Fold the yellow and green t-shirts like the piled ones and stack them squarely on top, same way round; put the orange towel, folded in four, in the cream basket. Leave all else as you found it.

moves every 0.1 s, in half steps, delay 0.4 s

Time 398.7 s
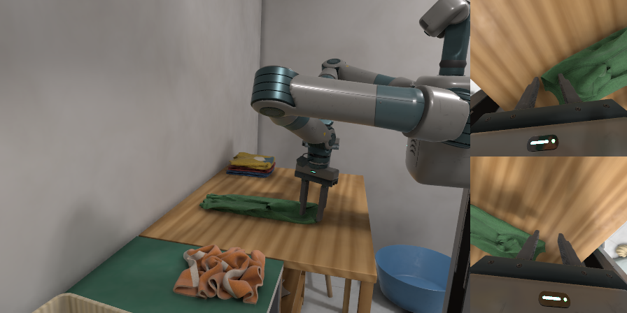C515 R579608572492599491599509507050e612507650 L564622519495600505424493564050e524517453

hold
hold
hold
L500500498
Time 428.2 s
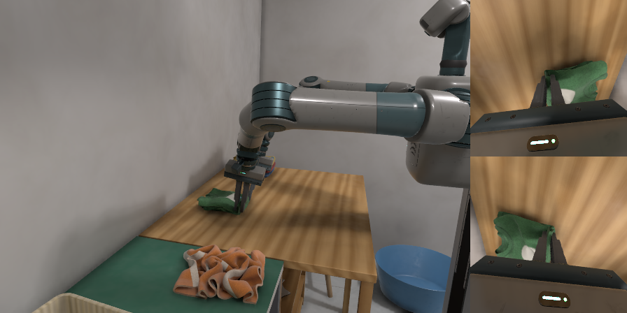C515 R513626568478597487596519478009e584525630 L506626541489597522405483527010e523525448

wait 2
R502492502 L498496498498498500500
R500480502502502496500 L496482498498494498500
R498460504500502496500 L492464499500492496500
R496442504500504496500 L488446501500490496500
R492428503 L484432503502492496500
R488424503 L482426505502494498500
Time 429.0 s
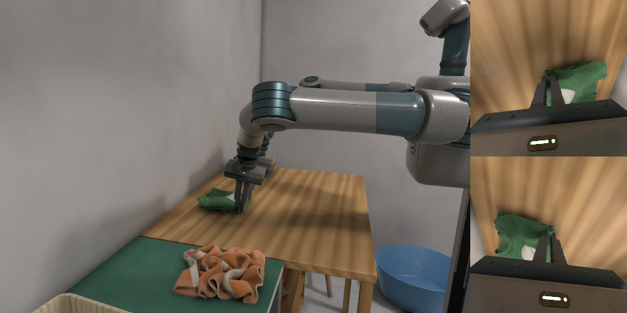C515 R513626568478597487596519478009e584525630 L506625541489597522405483526010e523525448

R482428505 L477428506
R475430508 L473432508
R469434510e497472490 L469434510
R467436510e493474485 L467434512
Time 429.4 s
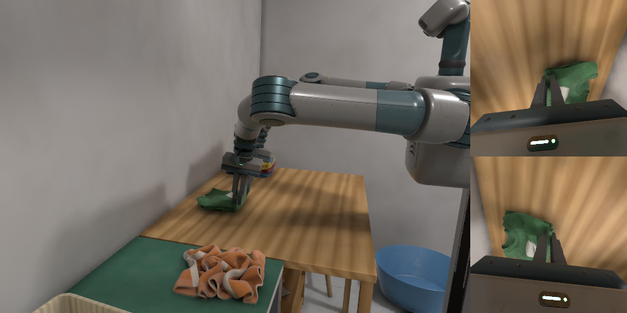C515 R512617569480597487596517477009e585521630 L503617541490597522403485522009e523521447

R463436509e491478483 L465436511500498500500
R461438511e489480481 L463436513
R457440513 L459440513
R457442513 L457442515
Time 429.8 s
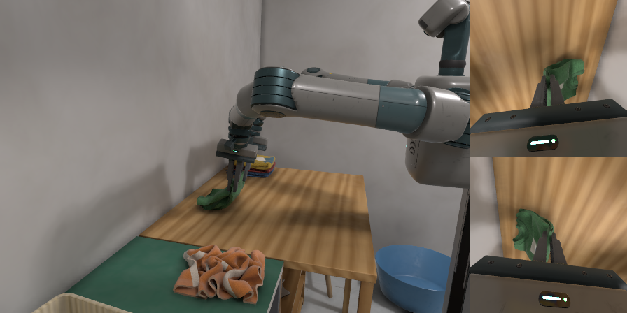C515 R507606570480597487596517477009e585516630 L499607542490597522403486521009e524517447

R457442513 L457442515
R459440513 L461440513
R467434510 L467434510
R475430506 L475430508e506476525
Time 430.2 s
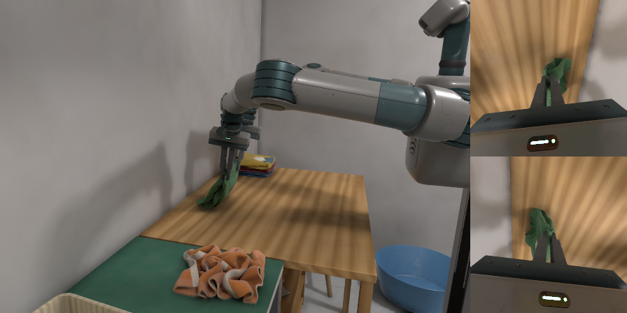C515 R501597572480597487596516477009e584512627 L492597544491597522403486520009e524513449

R482426503 L483428507e508470523
R486426505 L488426505
R490426505 L489426507
R489426509500500502500 L491426511500500502500
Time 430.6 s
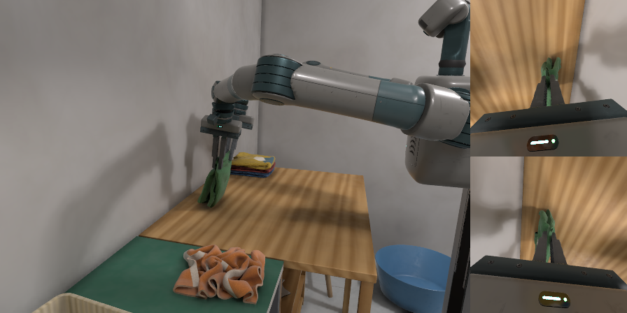C515 R495589574480597487596516477009e582509624 L486589546491597522403486520009e525510453

R493428515502500502500 L493428517500500504500
R494430522502500504500 L496430524500500506500
R498430528504500504500 L500430530502498506500
R502434530504502506500 L501434534501498508500
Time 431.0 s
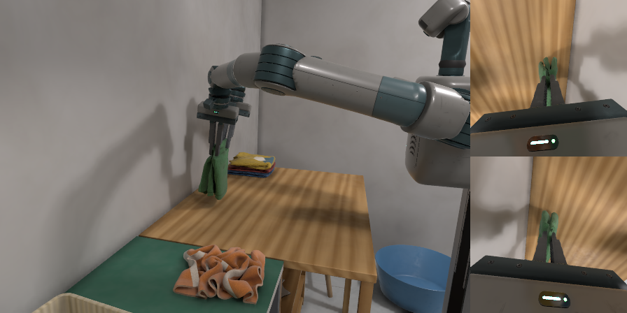C515 R491576575480597487596517477009e582505622 L483576548491597523403486520009e526505455

R502444530 L502444532
R502456524 L502456526500500506500
R503472516502500502500
Re498494496 L501486508
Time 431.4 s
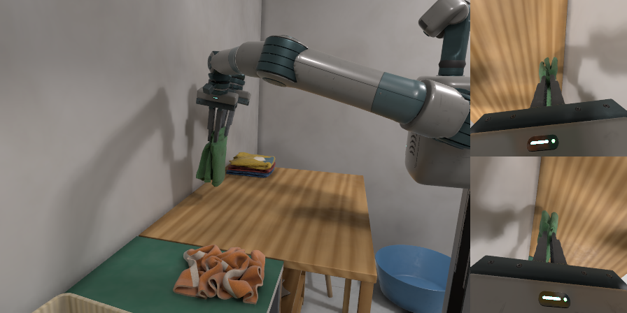C515 R490565579477597487595519477009e584500622 L482565552488597523403484520009e528500459

hold
hold
hold
hold
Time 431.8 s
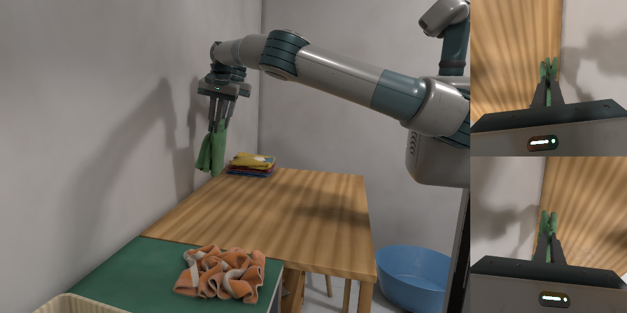C515 R490558583475596488595522477009e586497624 L482559556487596524404482520009e530497463

hold
hold
L502500496
hold
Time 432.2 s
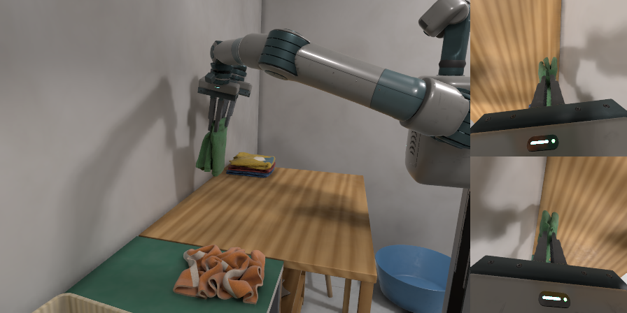C515 R490558583475596488595522477009e587496624 L482558556486596524404481520009e530496463

hold
hold
hold
hold
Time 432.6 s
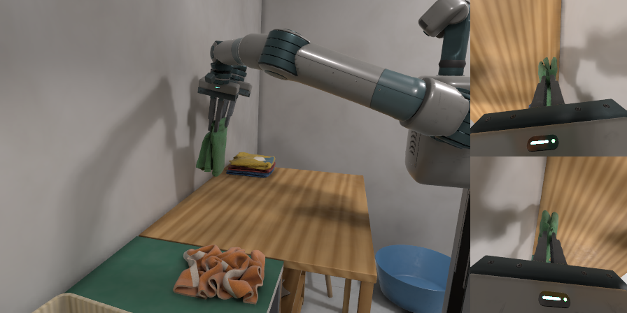C515 R490558583475596488595522477009e587496624 L482558556486596524404481520009e530496463

hold
hold
hold
hold
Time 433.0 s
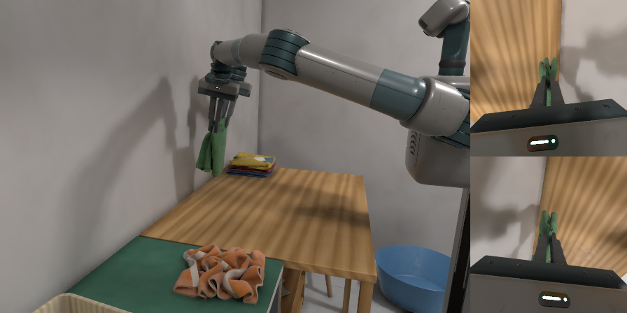C515 R490558583475596488595522477009e587496624 L482558556486596524404481520009e530496463

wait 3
B500498500
B501491500
B502479501
L504500504498498502500 B503465501
B504454500
B504445500
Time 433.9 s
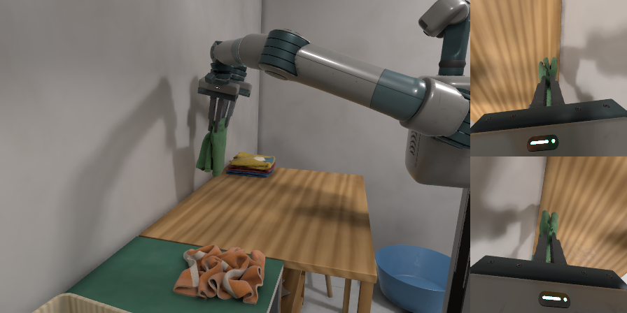C515 R490558583475596488595522477009e587496624 L482558556486596524404481520009e530496463

B505439500
B505435501
B506436501
B505438501
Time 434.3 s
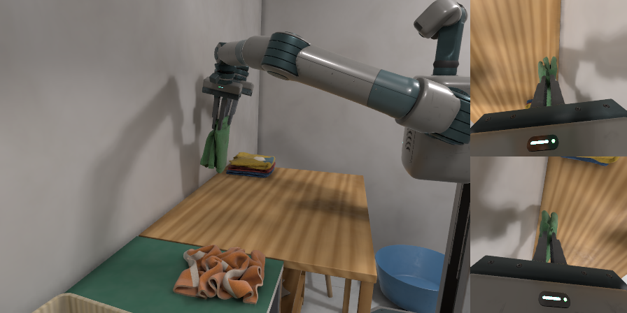C515 R494558598475596488595522477009e589496637 L486558571486596524404481519009e533496476

B505443500
L500498496 B504451500
B503461500
B502473500
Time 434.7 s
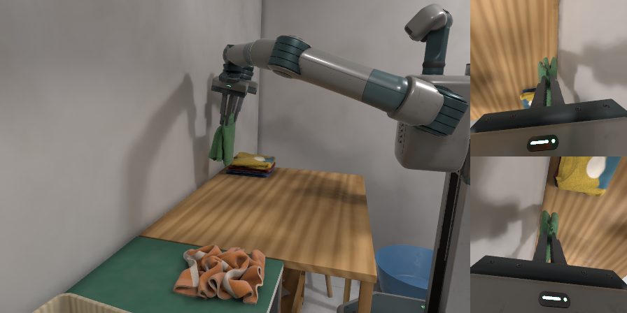C515 R500558625475596488595522477009e595496662 L492558598486596524404481519009e539496501

B501486501
hold
hold
hold
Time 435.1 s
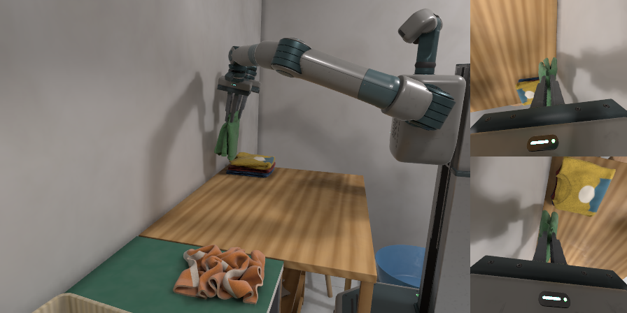C515 R504558644475596487595522477009e600496683 L496558617486596523404481519009e544496522

hold
hold
hold
hold
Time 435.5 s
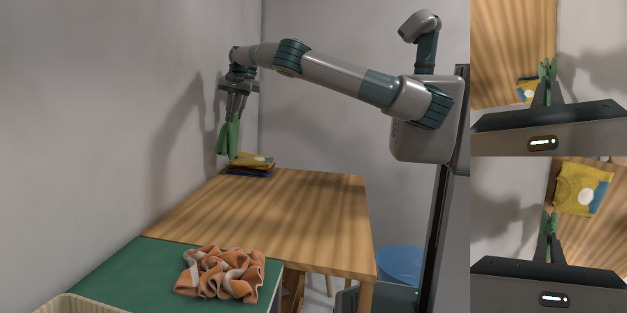C515 R504558644475596488595522478009e600496686 L496558617486596524404481519009e544496525

hold
L502498496500500500500
hold
R502498500500500500500
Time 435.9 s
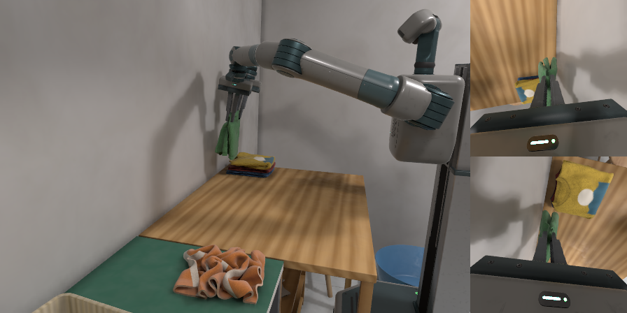C515 R504558646475596487595522477009e600496687 L496558619486596524404481519009e545496526

hold
hold
hold
hold
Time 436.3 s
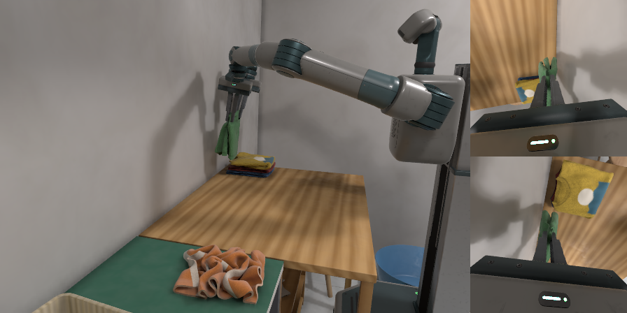C515 R504558645475596488595522477009e600496686 L496558618486596524404481519009e544496525

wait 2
R505498508 L505498510
R508498523 L508498521502498502500
R513498543500500502500 L511498539
R516498559 L514498553502498504500
R517498567500498504500 L517496563502498504500
R517498571 L517498567502498504500
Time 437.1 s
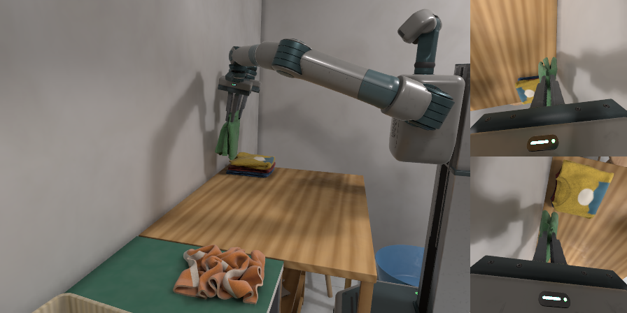C515 R504558646475596488595522478009e600496687 L496558618486596524404481519009e545496526

R517498571502498504500 L517498567502498504500
R517498571 L517498567504496504500
R515500571502498504500 L517496567
R515500571 L517496567
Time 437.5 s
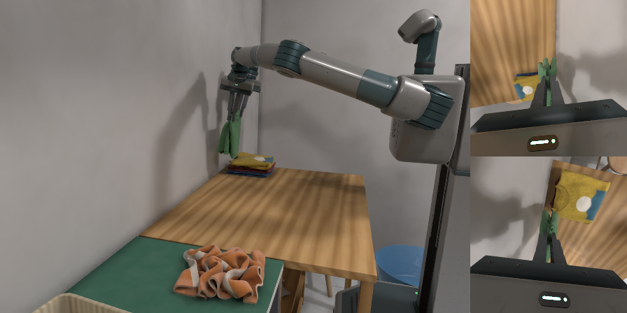C515 R506558654474596487595523478009e604497692 L498558626485596524404480518009e546496532

R515502571 L515500567502498504500
R515506571500498502500 L515504569502498504500
R513510569502498502500e518516521 L515510567502496504500
R513514567502498502500e517516519 L515514565502496504500
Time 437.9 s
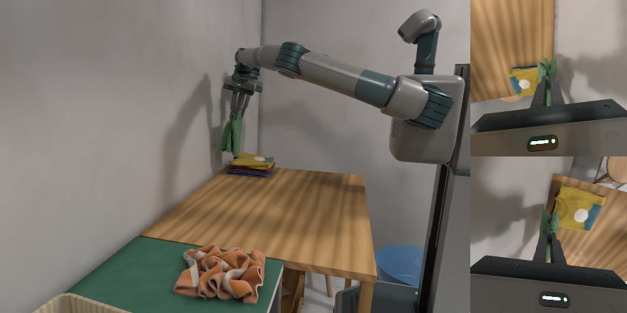C515 R508558666472595487595525479009e609499698 L500558637483595525404478517009e548497542

R510514557502498502500e513514515 L514514557
R509510545 L511512543
R506506527 L506506525
L503502510
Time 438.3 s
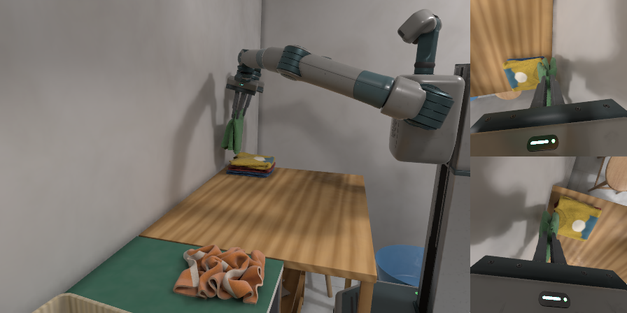C515 R510559677471595487594526480009e613502703 L503559649481595525404477516009e552500554

hold
hold
hold
hold
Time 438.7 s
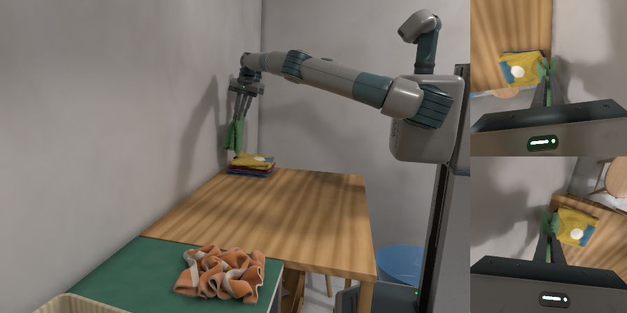C515 R511562686471595487594527481009e616503705 L504562657480595525404476515009e556502563

hold
hold
hold
R502506496500500502500 L502506496
R502516498502500504500 L502518496502498502500
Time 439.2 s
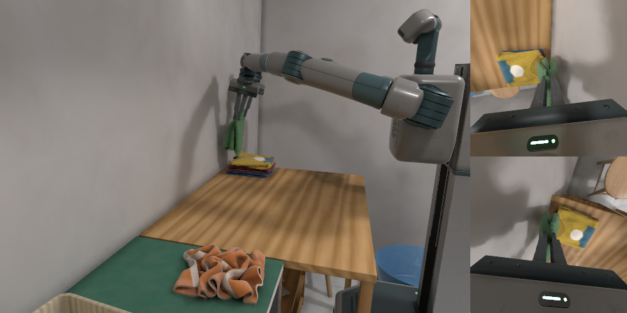C515 R511562687471595487594527481009e616504706 L504562658480595525404476515009e557503564

R502532498 L502534496
R502544498502500504500 L504546496502498504500
R506552496 L508552495
R514554495 L515552493
R525550492 L525548490
R531546488 L531546486
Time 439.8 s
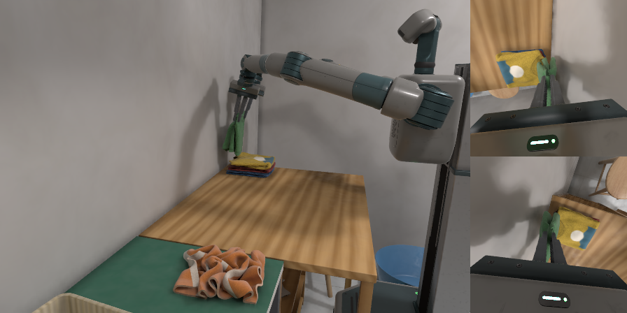C515 R511564687469594487594528481009e617505707 L504564658479594526404475514009e556504563

R535544487 L537544485
R537544485 L537544485
R537544485 L537546485500500498500
R537546487498500498500 L539548487498500496500e494514494
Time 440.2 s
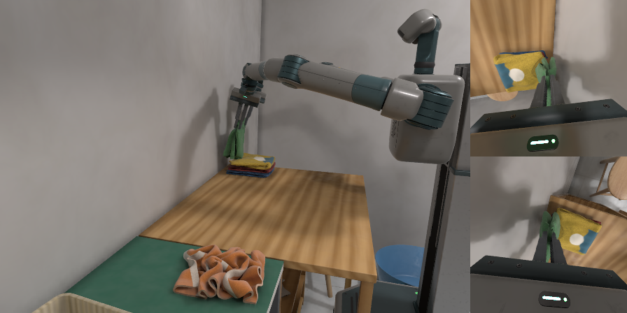C515 R513573686468594488594529481009e619509709 L506573658478594526404474513009e553506560

R537546487498500496500e507514509 L537546487498500494500
R537548487499498492500 L537544487498500494500
R539546485499498492500 L537546485499500492500
R539546485497498490500 L539546483499500492500
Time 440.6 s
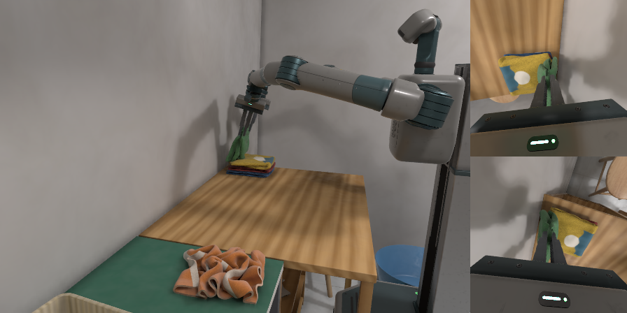C515 R518580684468594488594529481009e623512713 L511581656478594526404474514009e551507556

R539546485497498490500 L541546485497500490500
R539544485497498488500 L541546485497502488500
R541544485497498488500 L543546485497502486500
R541544485497498486500 L541542485497502486500
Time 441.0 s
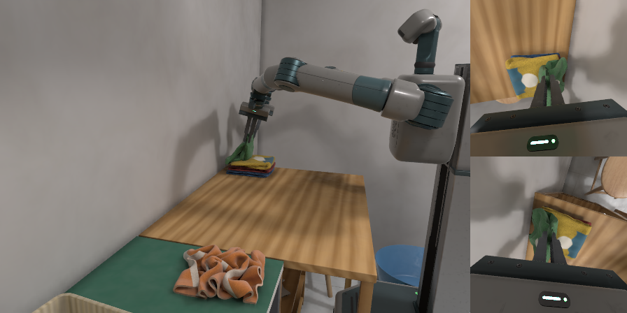C515 R524588683471595487595526481009e625514715 L517588654481595525404477514009e550509555

R537538487497498486500 L537536487497500486500
R529528490497500488500 L529528488497500488500
R521516492499500492500 L519516491
hold
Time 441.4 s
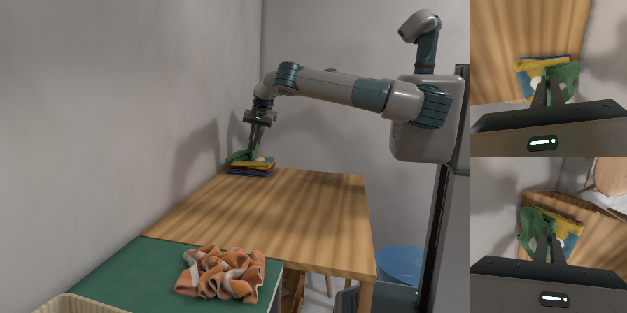C515 R530596681477596485596520481009e626517716 L523596652487596524403483515009e548513554

hold
R502498498
hold
hold
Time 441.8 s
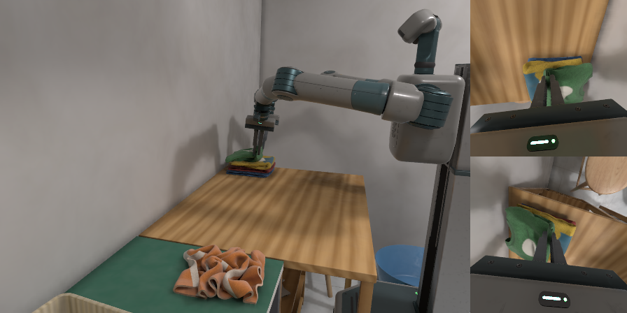C515 R535602679484597483597513481009e626519716 L528602651494597522402490516009e548516553

hold
R506500494498500494500 L504502494498502494500
R511504493497500490500 L511506493497502490500
R517508489495498482500 L515510489495504482500
R521512488494498475500 L517512487494504475500
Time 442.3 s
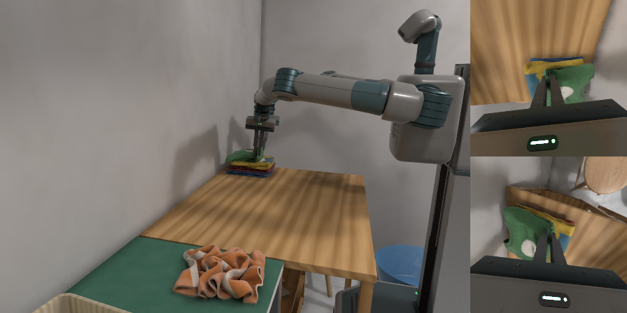C515 R535602679484597483597512482009e626519716 L529602650494597522402491516009e548517553

R521512488494498471500 L519512487492504471500
R521510488492498469500 L521512490492504469500
R521508490492498469500 L521510492492504469500
R519506491492496469500 L521508492492504469500
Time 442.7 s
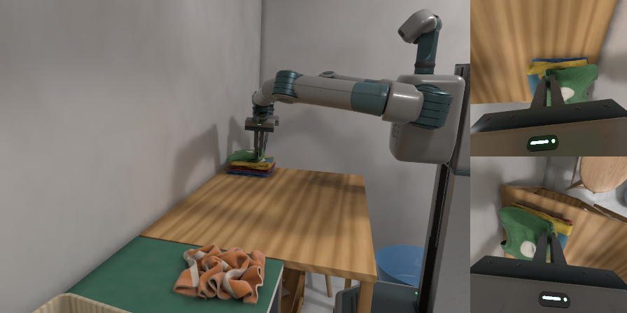C515 R537603678491598481598506482009e624520715 L530603650501598520402497518009e547519554

R515504493494496473500 L515504491494502473500
R511502493496498480500 L513502493496502480500
R508500495497498486500 L508500495497502486500
hold
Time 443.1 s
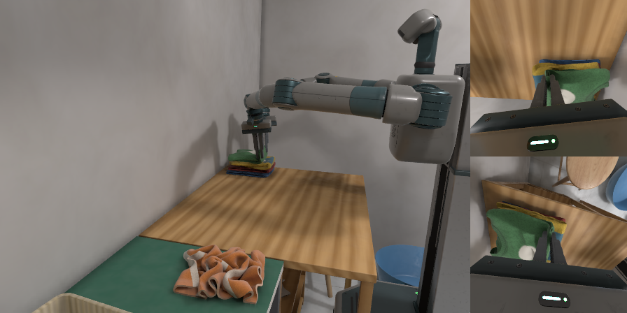C515 R540605677507597477598489483008e618522711 L533605648517597516403514520009e548525557

hold
hold
hold
hold
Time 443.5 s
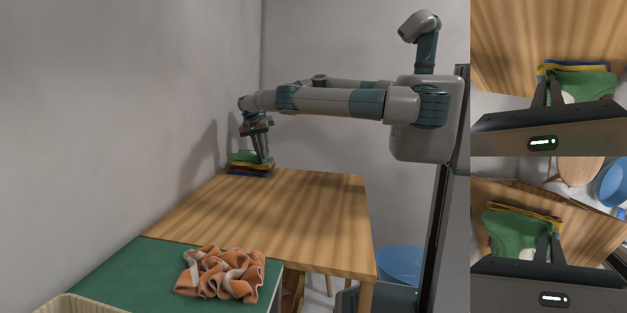C515 R542606676518595475596478485008e613524707 L534606648528595513405525520009e550530561

hold
R502498498
L504496496
hold
R502498500
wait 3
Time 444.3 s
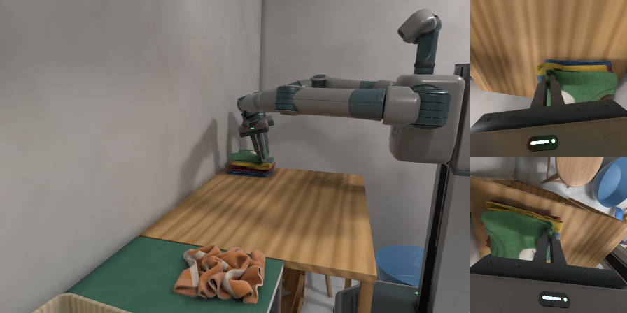C515 R542606676519595475596477485008e612524707 L534606648529595513406526520009e551531561

R511496493500502500528 L510496495500500500527
R521492490 L519494491500498502500
R535488485502502502500e527484518 L533488486
R546482481502500504500 L543484483500498504500
R550478480503500508500 L550478480501500508500
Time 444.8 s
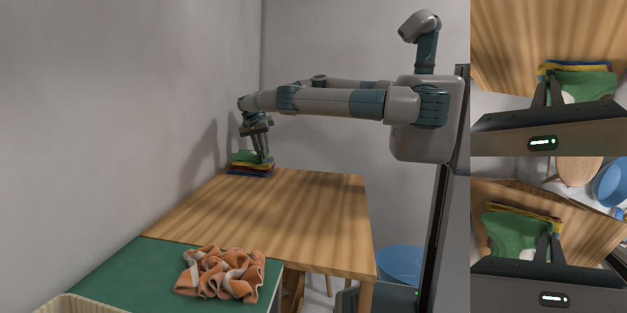C515 R542606677519595475596477485008e612524707 L535606648529595513406526520009e550530561

R550472482503500512500 L550474482503500512500
R543464483505502516500 L543464483505498516500
R537456487505502518500 L539458485505498516500
R525448490504502520500 L527448490507498519500e498436476
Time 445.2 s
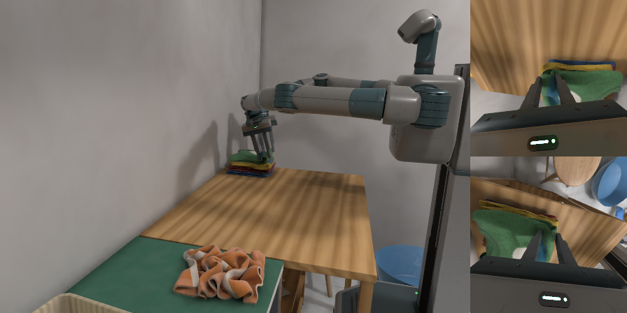C515 R546605675517595475596478484036e616522710 L538605647527595513405525520036e549528557

R515442493504502520500 L517442493507498519500e501438482
R506440494505502518500 L506438496505498518500e507438486
R502438496505504518500 L502438496505500518500
R502438496505504516500 L500438496505500516500
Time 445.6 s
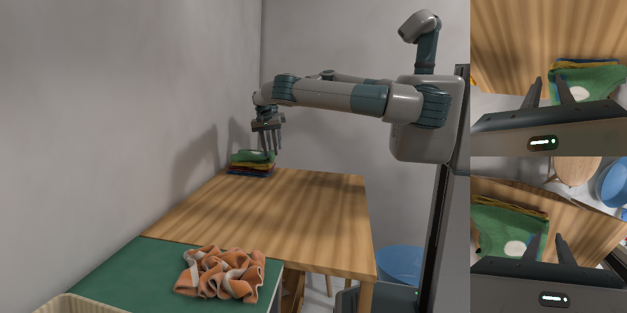C515 R553600673509597478598486483036e626517716 L545600644519597515403516519036e546520551

R500436498505504514500 L498438498505502516500
R500444498503504512500e520474504 L498444498503502512500
R500456498501502508500 L498456498
R500472498 L498472498502500504500
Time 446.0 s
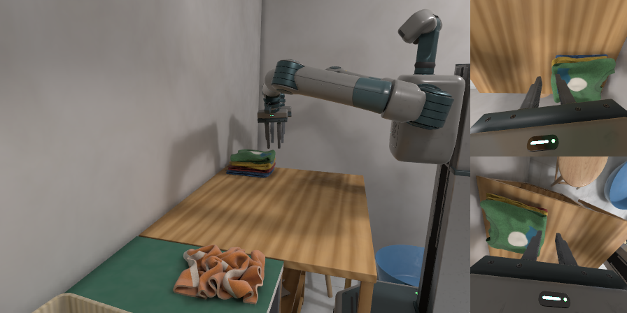C515 R555592672500598480598497482036e633513719 L547592644510598518402507519036e547509547

R500486498500500502500
hold
hold
hold
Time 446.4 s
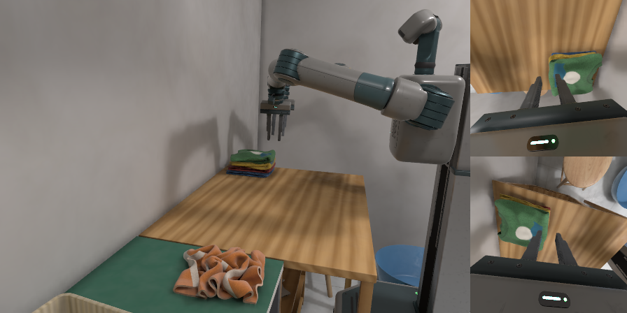C515 R554582672491598482598506479036e638509720 L547582644501598520402497520036e548502546

hold
hold
hold
R502496496
hold
